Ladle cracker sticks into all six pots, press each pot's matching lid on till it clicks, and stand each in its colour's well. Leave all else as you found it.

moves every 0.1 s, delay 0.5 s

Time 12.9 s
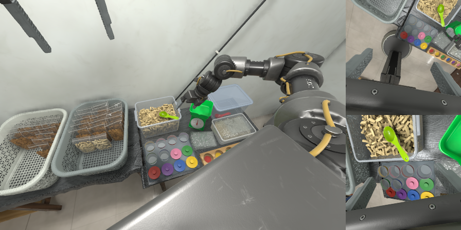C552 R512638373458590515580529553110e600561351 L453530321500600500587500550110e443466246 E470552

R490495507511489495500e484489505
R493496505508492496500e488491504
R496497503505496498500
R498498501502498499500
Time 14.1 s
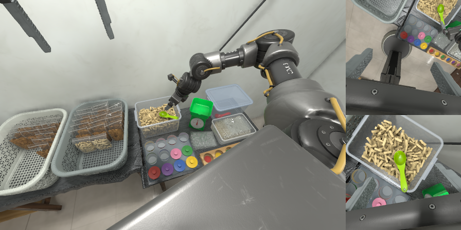C552 R499634380463587534551488585110e583552359 L453530321500600500587500550110e443466246 E470552

R500544500500500500460
R500534499500500500470
R500521499
R500510499500500501500
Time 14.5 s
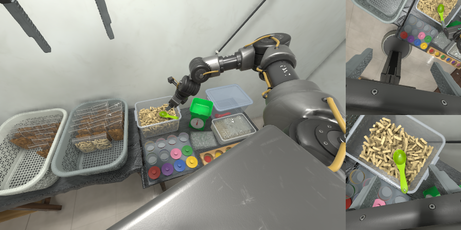C552 R499642380464587534551488585076e582558359 L453530321500600500587500550110e443466246 E470552

hold
hold
hold
hold
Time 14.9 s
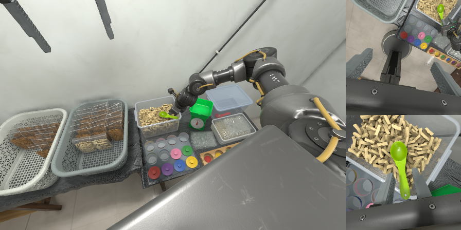C552 R499659379464587534551488585024e580567358 L453530321500600500587500550110e443466246 E470552

hold
hold
hold
R499504500501500501500
